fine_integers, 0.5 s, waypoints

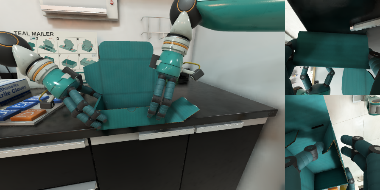R 470 -53 41, -9 28 -96, -99 10 12, 28, tips 0 -23 145, 12 22 146, -12 22 146. L 501 93 32, 8 -74 -67, 99 11 -1, 107, tips 0 62 146, 12 -62 147, -12 -62 147. Base. Head -3 20. Camera 201 -6 182, 94 -5 -34, -6 -100 0
46973,-5324,4126,-19914,22325,4070,2831,0,-2315,14485,1152,2211,14633,-1151,2241,14624,50122,9288,3209,16145,18046,-7280,10706,0,6217,14592,1151,-6209,14712,-1151,-6188,14715,0,0,0,-582,3511

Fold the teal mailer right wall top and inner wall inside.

47401,-6741,6938,-18201,23698,4088,4345,0,-3094,14522,1151,2971,14635,-1152,2974,14634,50131,9288,3187,16135,18035,-7268,9215,0,3547,14789,1151,-4117,14868,-1152,-3699,14916,-1,5,0,-578,3511
